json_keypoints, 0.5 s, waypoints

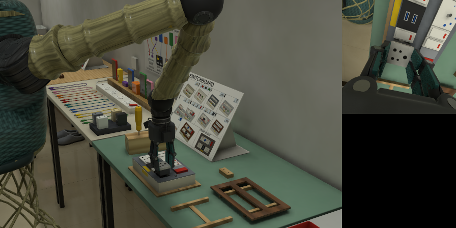R 489 -291 99, 0 0 -100, 97 -23 0, 44. Base. Camera -431 -1473 789, 60 73 -32, 77 -64 -2
{"arm": {"points": [488.5, -291.6, 219.0, 457.5, -284.3, 99.0, 519.9, -298.7, 99.1]}, "base": [0.0, 0.0, 0.000]}

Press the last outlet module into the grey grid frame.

{"arm": {"points": [489.1, -291.4, 207.6, 462.8, -285.2, 87.6, 515.8, -297.4, 87.7]}, "base": [-0.1, 0.0, 0.000]}
